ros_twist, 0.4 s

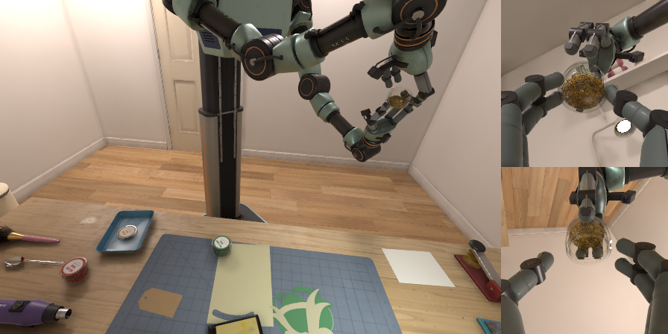R 618 59 432, -9 69 -72, -89 27 38, 66, tips 0 -42 145, 12 41 147, -12 41 147. L 602 77 395, 32 -45 83, -37 -87 -33, 42, tips 0 29 145, 12 -29 146, -12 -30 147. Camera 828 -587 542, -66 55 -51, 62 78 4

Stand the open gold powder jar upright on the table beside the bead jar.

right_twist: {linear: {x: -0.013, y: 0.018, z: -0.035}, angular: {x: 0.01, y: 0.03, z: -0.01}}
right_gripper: {position: 0.044}
right_thumb: {thumb_x: 0.000, thumb_y: 0.030, thumb_z: 0.000}
right_index: {index_x: 0.000, index_y: -0.031, index_z: 0.000}
right_middle: {middle_x: 0.000, middle_y: -0.031, middle_z: 0.000}
left_twist: {linear: {x: 0.001, y: -0.001, z: -0.001}, angular: {x: 0.00, y: 0.00, z: 0.00}}
left_gripper: {position: 0.027}
left_thumb: {thumb_x: 0.000, thumb_y: 0.000, thumb_z: 0.000}
left_index: {index_x: 0.000, index_y: 0.000, index_z: 0.000}
left_middle: {middle_x: 0.000, middle_y: 0.000, middle_z: 0.000}
